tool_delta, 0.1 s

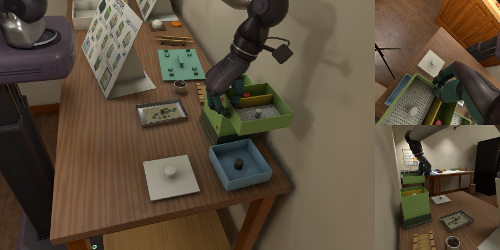R 123 413 519, 28 96 9, -91 29 -30, 0, tips 15 40 124, 23 53 125, 5 52 125, -10 42 56, -22 42 51. Base. Camera 625, 4 67 74, 100 -6 0

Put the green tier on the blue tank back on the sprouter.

R427484487504499501500t503523491i498491496m500491495r500500501l500500500 B500500500
